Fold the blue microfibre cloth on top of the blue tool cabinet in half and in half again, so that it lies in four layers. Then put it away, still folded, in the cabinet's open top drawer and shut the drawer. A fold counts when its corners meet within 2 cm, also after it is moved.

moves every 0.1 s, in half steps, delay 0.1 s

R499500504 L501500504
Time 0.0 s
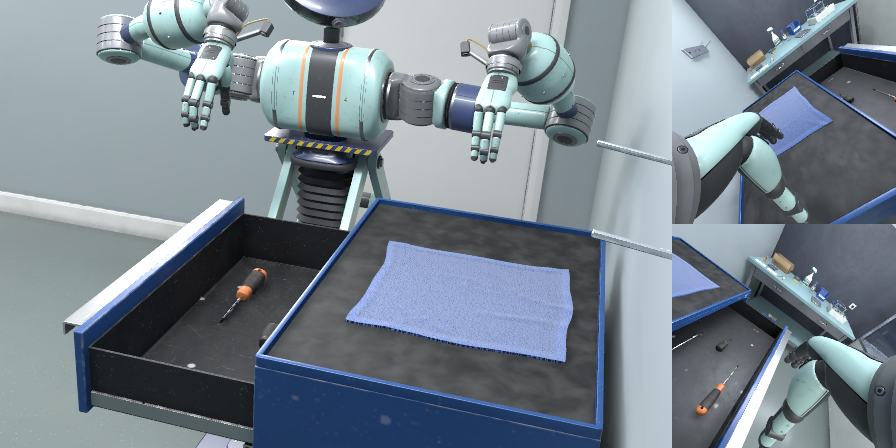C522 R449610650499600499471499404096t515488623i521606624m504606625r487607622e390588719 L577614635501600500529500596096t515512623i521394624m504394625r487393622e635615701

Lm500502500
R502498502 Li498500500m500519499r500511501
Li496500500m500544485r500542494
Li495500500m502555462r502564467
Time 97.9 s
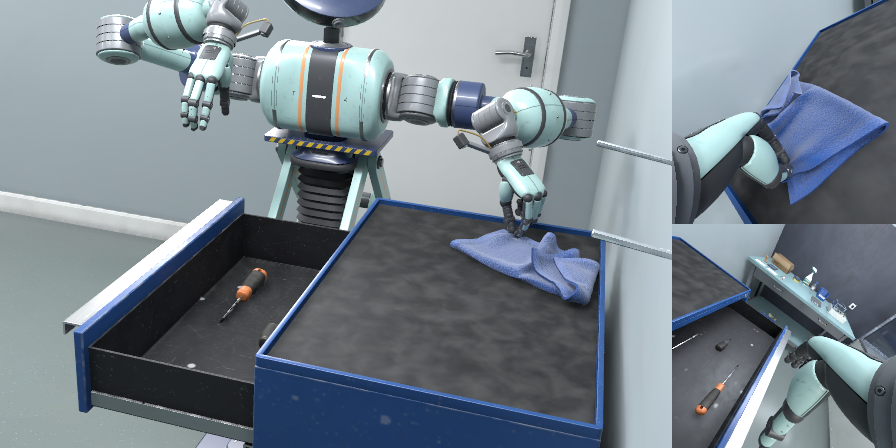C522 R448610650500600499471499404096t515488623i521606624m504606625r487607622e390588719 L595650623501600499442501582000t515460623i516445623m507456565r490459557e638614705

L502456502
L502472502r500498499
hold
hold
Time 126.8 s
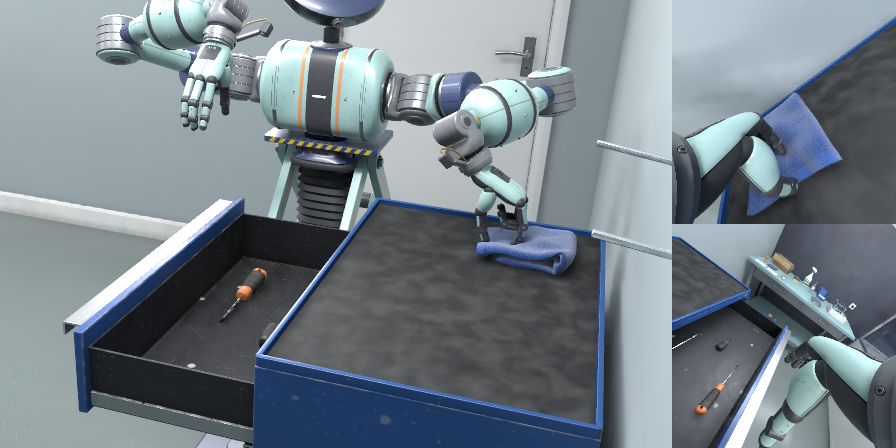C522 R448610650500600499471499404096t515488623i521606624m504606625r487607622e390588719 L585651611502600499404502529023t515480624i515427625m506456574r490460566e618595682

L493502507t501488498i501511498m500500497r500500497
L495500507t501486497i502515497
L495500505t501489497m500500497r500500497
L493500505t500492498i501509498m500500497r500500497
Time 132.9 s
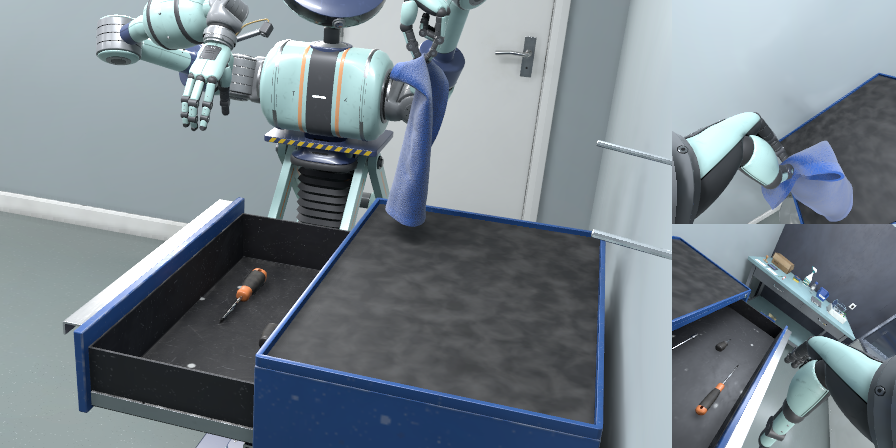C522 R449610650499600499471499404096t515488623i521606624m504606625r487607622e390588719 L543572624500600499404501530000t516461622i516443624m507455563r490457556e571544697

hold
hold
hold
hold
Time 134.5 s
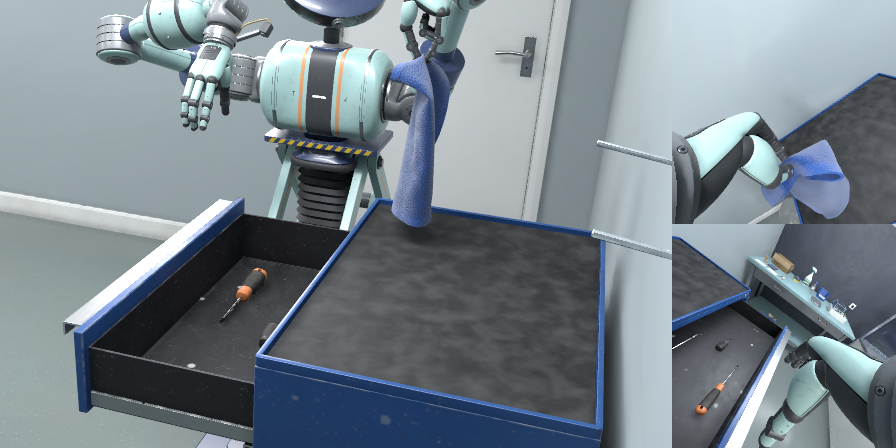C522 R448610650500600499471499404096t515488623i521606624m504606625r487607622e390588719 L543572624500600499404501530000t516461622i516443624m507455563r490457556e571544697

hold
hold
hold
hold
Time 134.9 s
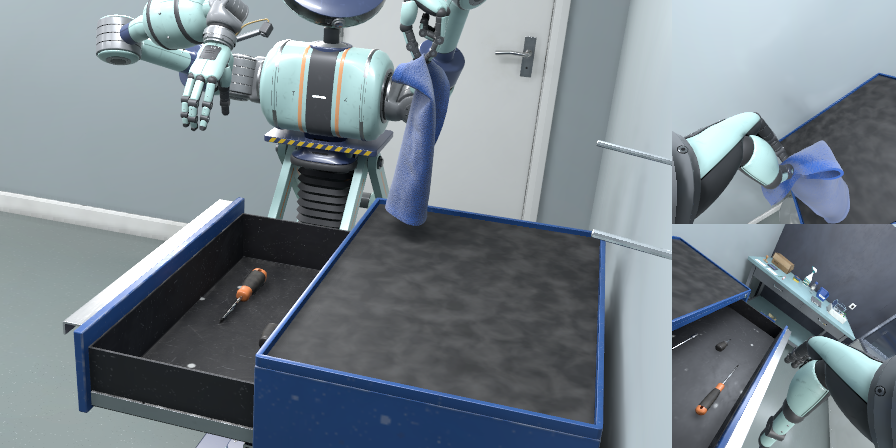C522 R448610650500600499471499404096t515488623i521606624m504606625r487607622e390588719 L543572624500600499404501530000t516461622i516443624m507455563r490457556e571544697

hold
hold
hold
hold
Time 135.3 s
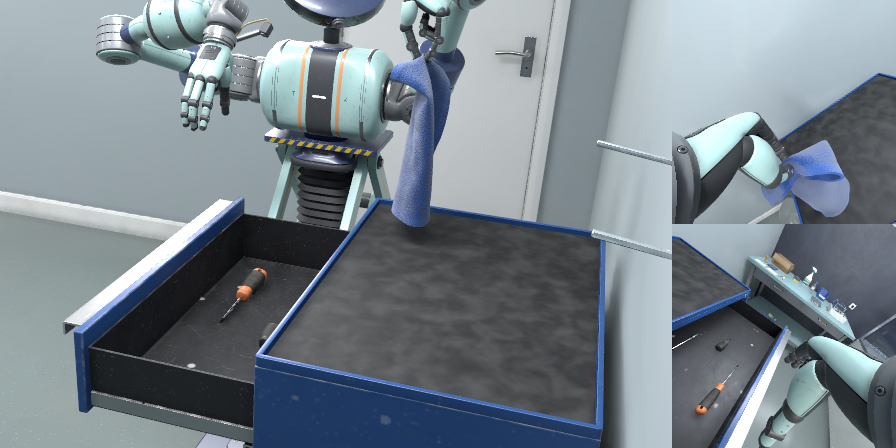C522 R448610650500600499471499404096t515488623i521606624m504606625r487607622e390588719 L543572624500600499404501530000t516461622i516443624m507455563r490457556e571544697

hold
hold
hold
hold
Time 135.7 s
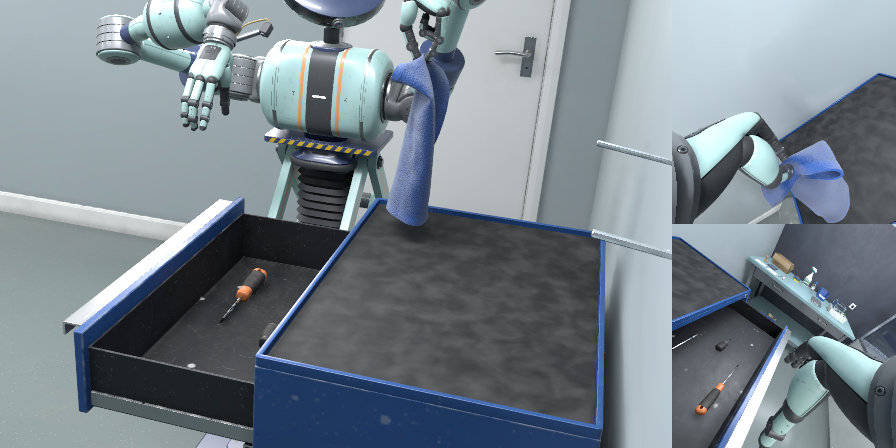C522 R448610650500600499471499404096t515488623i521606624m504606625r487607622e390588719 L543572624500600499404501530000t516461622i516443624m507455563r490457556e571544697

hold
hold
hold
hold
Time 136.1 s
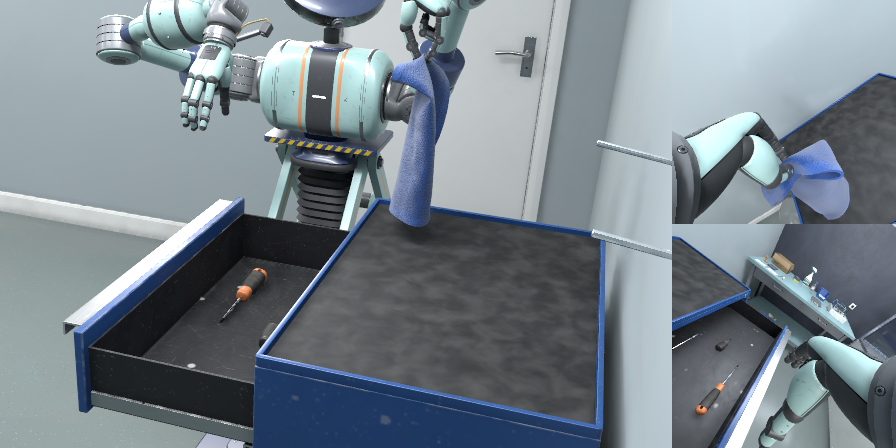C522 R448610650500600499471499404096t515488623i521606624m504606625r487607622e390588719 L543572624500600499404501530000t516461622i516443624m507455563r490457556e571544697

hold
hold
hold
hold
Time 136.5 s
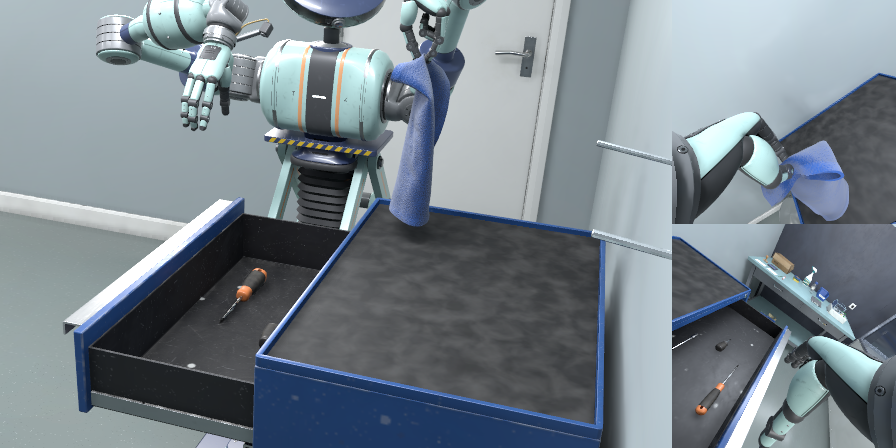C522 R448610650500600499471499404096t515488623i521606624m504606625r487607622e390588719 L543572624500600499404501530000t516461622i516443624m507455563r490457556e571544697

hold
hold
hold
hold
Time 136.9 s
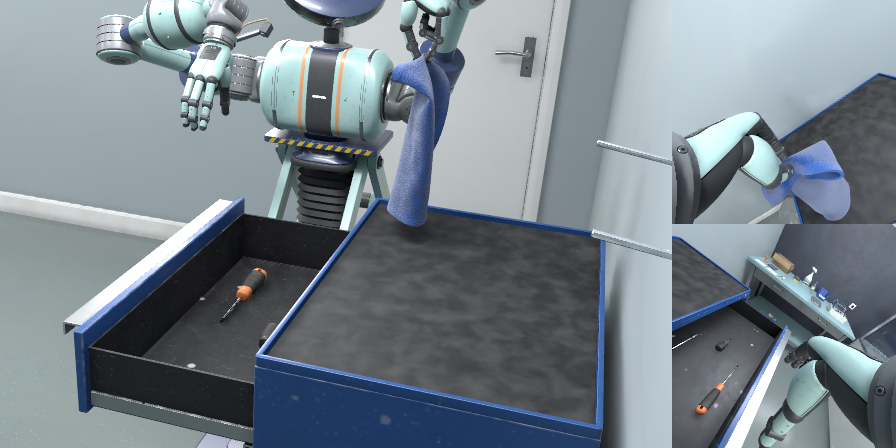C522 R448610650500600499471499404096t515488623i521606624m504606625r487607622e390588719 L543572624500600499404501530000t516461622i516443624m507455563r490457556e571544697

hold
hold
hold
hold
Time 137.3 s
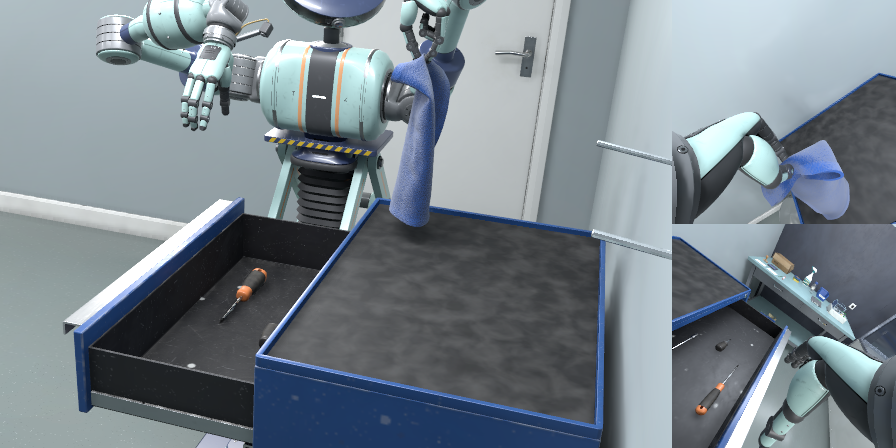C522 R448610650500600499471499404096t515488623i521606624m504606625r487607622e390588719 L543572624500600499404501530000t516461622i516443624m507455563r490457556e571544697

hold
hold
hold
L527500495500500498500
L555498486
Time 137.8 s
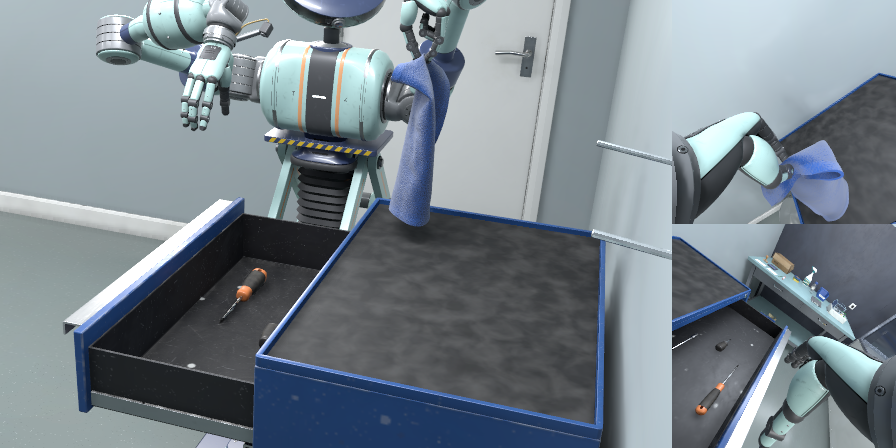C522 R448610650500600499471499404096t515488623i521606624m504606625r487607622e390588719 L545572624501600499404501530000t516461622i516443624m507455563r490457556e572545697

L579498480499500496500
L591498478499500494500e530526467
L594498476499500494500e531530465
L594498474497498493500e529534463
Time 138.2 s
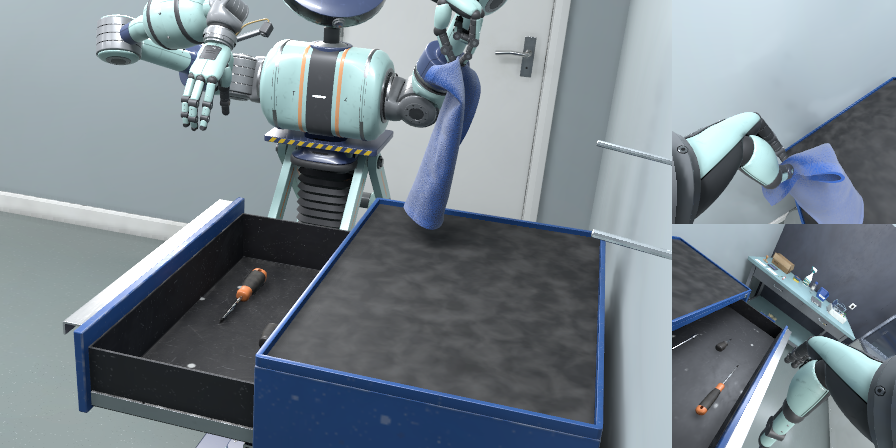C522 R449610650499600499471499404096t515488623i521606624m504606625r487607622e390588719 L561572619504600499405504530000t516461622i516443624m507455563r490457556e579547696

L592498476497498493500
L592498476499500494500e520534467
L594498476497500493500e518534467
L596498477497500493500e517536464
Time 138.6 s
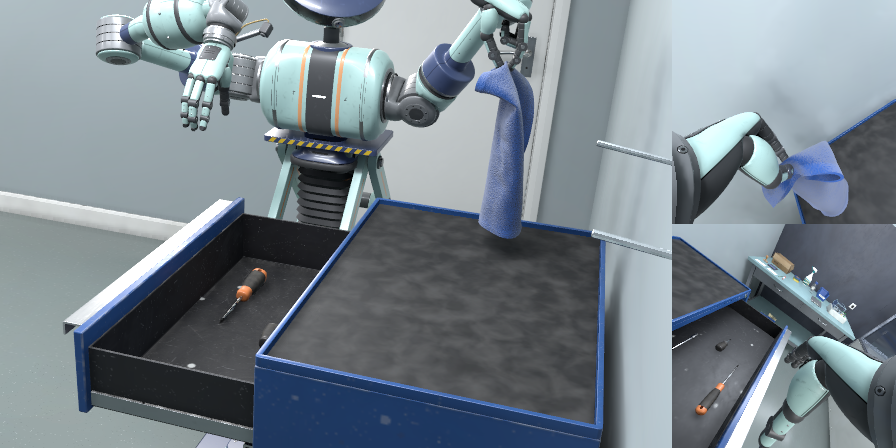C522 R448610650500600499471499404096t515488623i521606624m504606625r487607622e390588719 L580571613508600498405508529000t516461622i516443624m507455563r490457556e589552693

L594498476497500493500e513536464
L592498476499500494500e507536463
L591500478499500494500e500534464
L589500479497500493500e493526468
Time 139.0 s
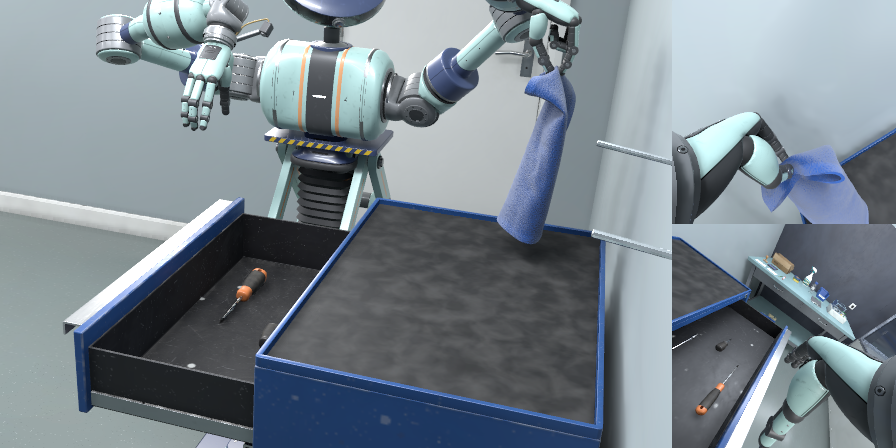C522 R449610650500600499471499404096t515488623i521606624m504606625r487607622e390588719 L600571607512599497405513529000t516461622i516443624m507455563r490457556e597559690

L576508483497500493500e490518474
L550516491497500493500e492512478
L514530501
L482542509
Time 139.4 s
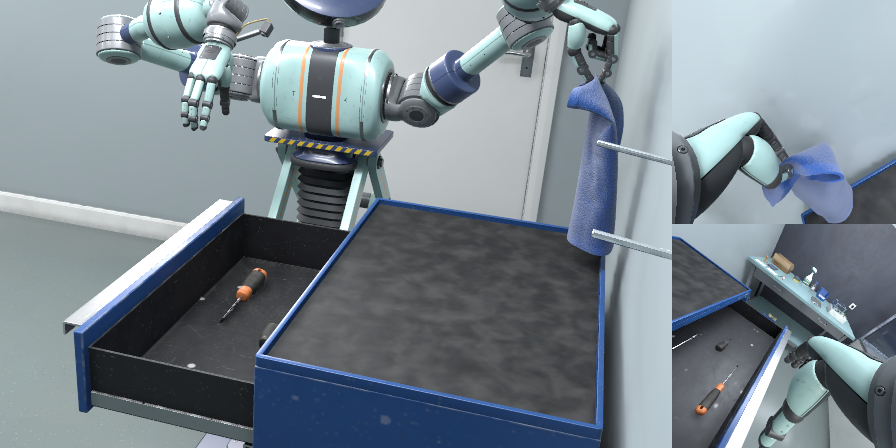C522 R449610650499600499471499404096t515488623i521606624m504606625r487607622e390588719 L614574603516599496406517529000t516461622i516443624m507455563r490457556e601562690

L463546516
L454544518502500502500
L449544521501500504500
L445544521501500504500e483506479
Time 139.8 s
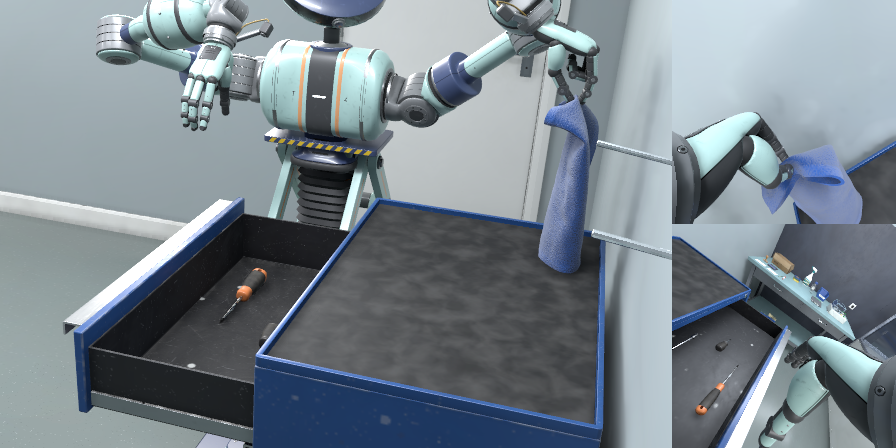C522 R448610650500600499471499404096t515488623i521606624m504606625r487607622e390588719 L604585606516599495406516529000t516461622i516443624m507455563r490457556e606566691

L445544523501500504500e480504478
L445542523501500504500e478504476
L445544523503500507500e478508474
L445546521503500507500e475506471
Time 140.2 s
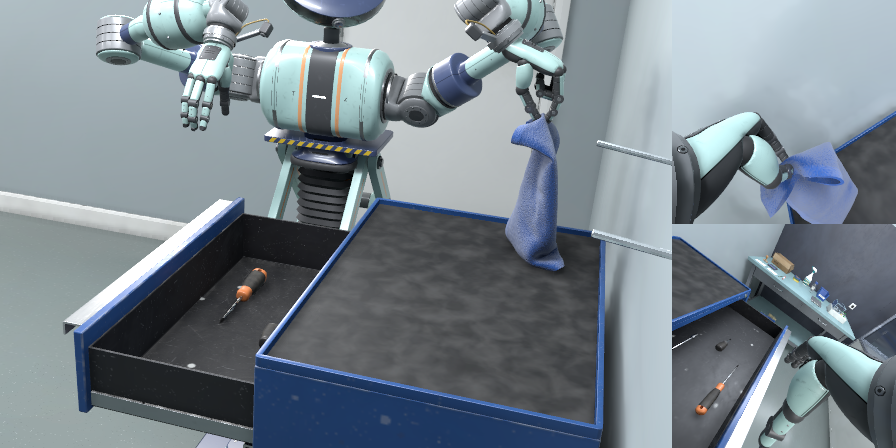C522 R448610650500600499471499404096t515488623i521606624m504606625r487607622e390588719 L594593609513599496405514529000t516461622i516443624m507455563r490457556e607567690

L445548521503500507500
L444546520501500506500
L444546520501500506500
L443548522503500507500
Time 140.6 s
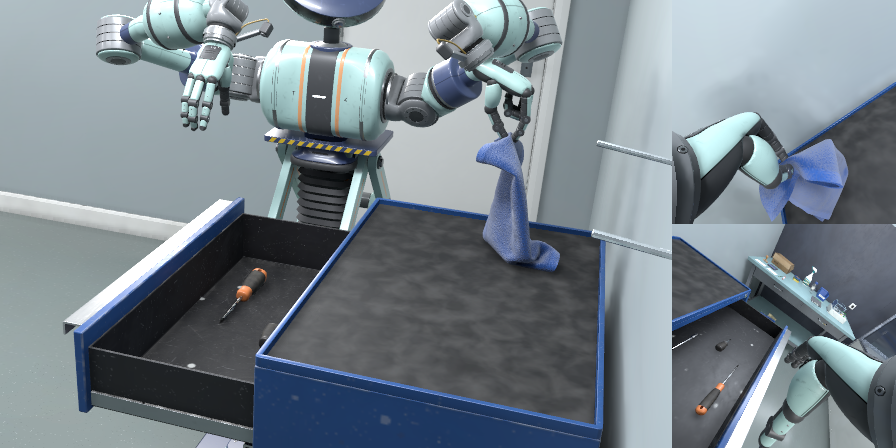C522 R448610650499600499471499404096t515488623i521606624m504606625r487607622e390588719 L581604613509600497405510529000t516461622i516443624m507455563r490457556e606568688

L443548522503500507500
L445550521503500507500e463504467
L445548521503500509500e463504469
L445548521503500509500e463508467
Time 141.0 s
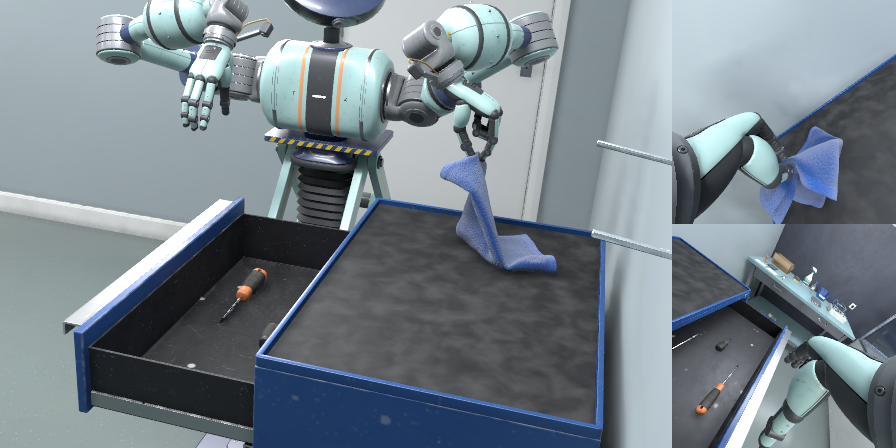C522 R449610650499600499471499404096t515488623i521606624m504606625r487607622e390588719 L567616617504600499404504529000t516461622i516443624m507455563r490457556e603570684

L448546519503500509500e463512467
L450548519503500509500e463512467
L450546519503500509500e463512467
L450546519503500509500e462514465
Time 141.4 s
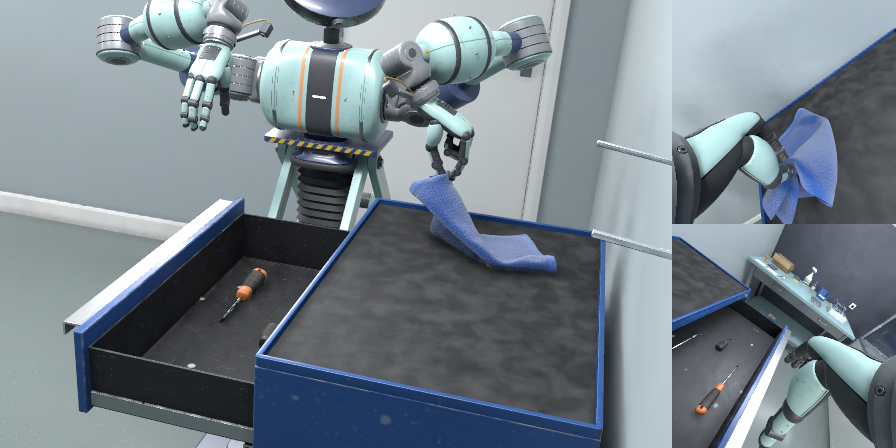C522 R448610650499600499471499404096t515488623i521606624m504606625r487607622e390588719 L557625620499600501404499529000t516461623i516443624m507455563r490457556e600571681

L450548519503500509500e461514467
L452548520502500511500
L456542517503500509500
L463534516503500507500
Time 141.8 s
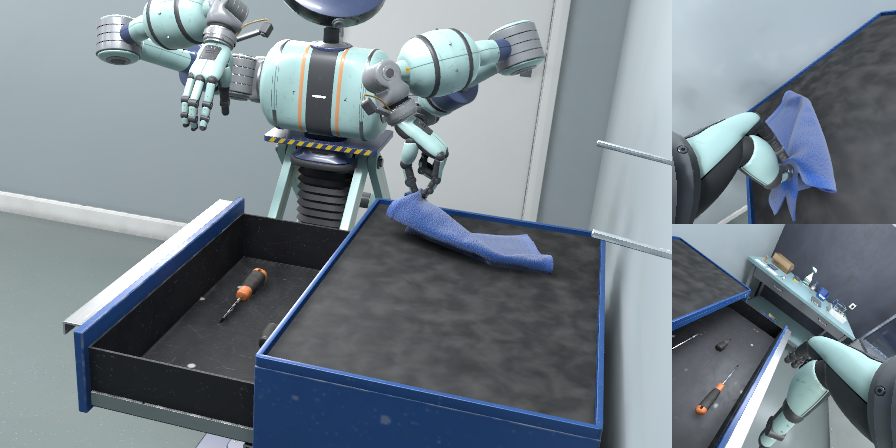C522 R448610650499600499471499404096t515488623i521606624m504606625r487607622e390588719 L545636624492600503405492529000t516461623i516444624m507455563r490457556e595574675

L478520510
hold
L501498504500500502500
hold
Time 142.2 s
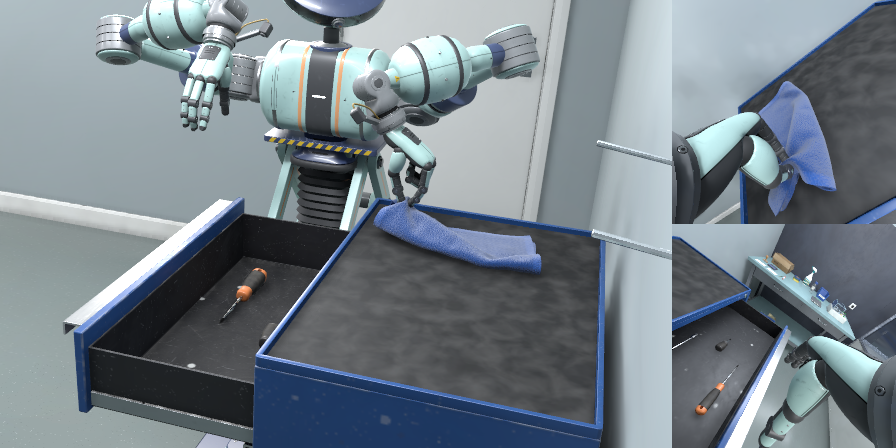C522 R448610650500600499471499404096t515488623i521606624m504606625r487607622e390588719 L542639625491600503405490529000t516461623i516444624m507455563r490457556e593575674

hold
hold
L490502488501492504500
L482510474501486506500
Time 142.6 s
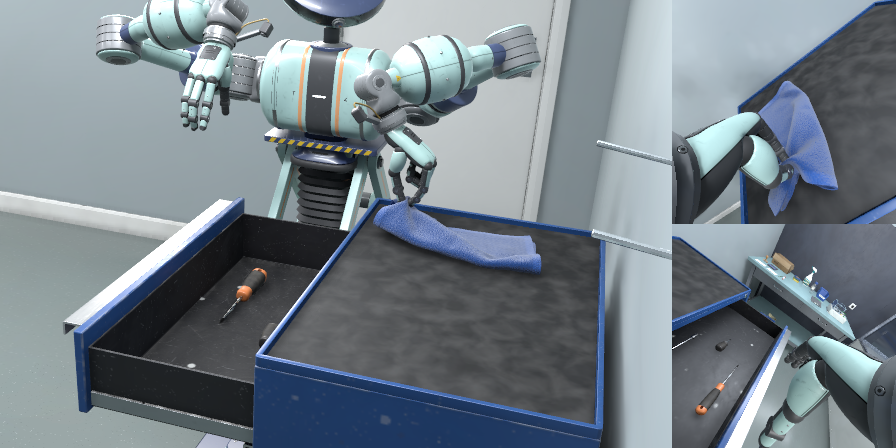C522 R449610650499600499471499404096t515488623i521606624m504606625r487607622e390588719 L541639624489599503404488527000t516461623i516444624m507455563r490457556e593575674

L481520470501486506500
L482528474499490504500
L489532484500494502500
L494532491i501509497
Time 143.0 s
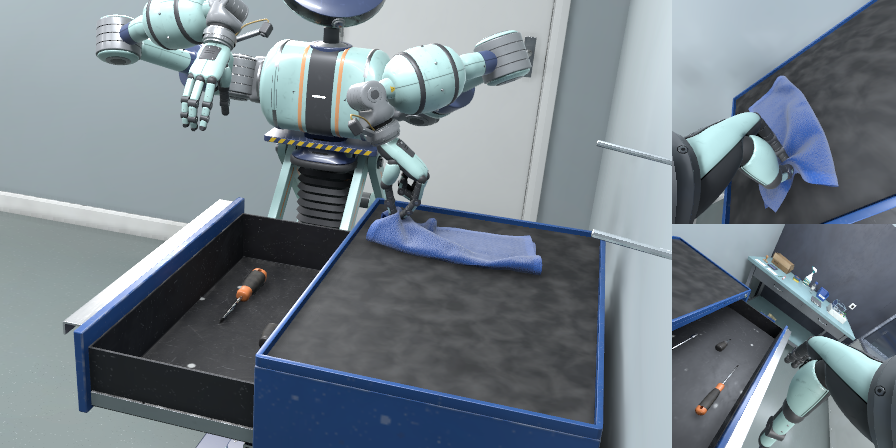C522 R448611650500600499471499404096t515488623i521606624m504606625r487607622e390588719 L538644618486599503403486519000t516461623i516444624m507455563r490457556e588577670

L494520497t500498499i501502499m500500502r500501502
L495506503t499511501i499490501m500501507r500503506e472506487
L495496505t499519502i499482502m500500507r500502506
L495494507t499520502i498482502m499501509r500503507
